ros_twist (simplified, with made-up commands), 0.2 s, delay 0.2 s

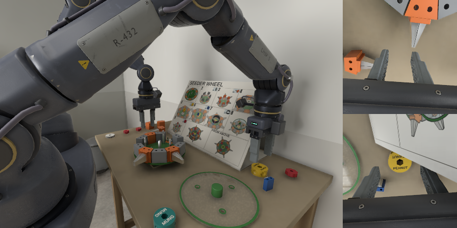R 620 -236 63, 0 0 -100, 100 5 0, 65. L 413 163 85, 0 0 -100, -100 -9 0, 36. Base. Camera 175 -487 300, 47 85 -24, 87 -49 -2

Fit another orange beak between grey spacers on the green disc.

right_twist: {linear: {x: 0.000, y: 0.000, z: 0.000}, angular: {x: 0.00, y: 0.00, z: 0.00}}
right_gripper: {position: 0.065}
left_twist: {linear: {x: 0.093, y: 0.250, z: -0.004}, angular: {x: 0.02, y: -0.03, z: 0.14}}
left_gripper: {position: 0.050}
cmd_vel: {linear: {x: 0.000, y: 0.000}, angular: {z: 0.00}}
